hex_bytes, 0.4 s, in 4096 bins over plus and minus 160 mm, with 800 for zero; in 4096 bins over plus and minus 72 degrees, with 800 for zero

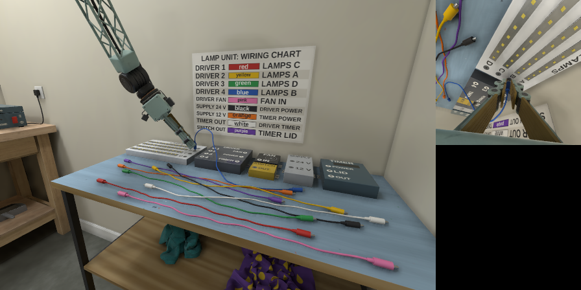R -124 247 856, 60 79 8, -12 0 99, 12. Camera 1155, 0 29 96, 100 0 0

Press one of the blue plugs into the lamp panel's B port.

8237DB7F9800800800FFE
